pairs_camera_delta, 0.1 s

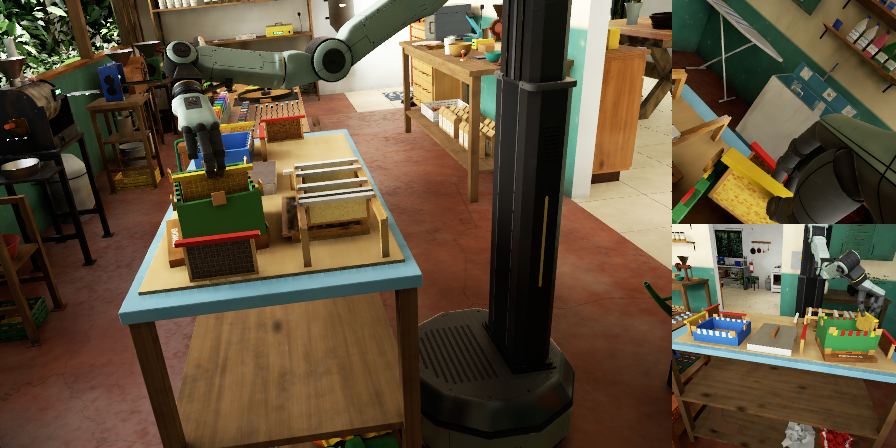R -262 -118 1163, 12 95 29, 31 24 -92, 13, tips 20 39 148, 30 72 150, 8 71 149, -14 52 67. Base. Camera 1403, -8 -91 -40

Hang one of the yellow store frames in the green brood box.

position x=+2 y=+23 z=+12 rotation rx=-3.1 ry=+0.7 rz=-0.9 grip=-13 thumb thumb_x=+1 thumb_y=+16 thumb_z=-5 index index_x=-1 index_y=-7 index_z=-2 middle middle_x=+0 middle_y=-8 middle_z=-3 ring ring_x=+0 ring_y=+0 ring_z=+0 | base forward=+0 left=+0 turn_left=+0.0
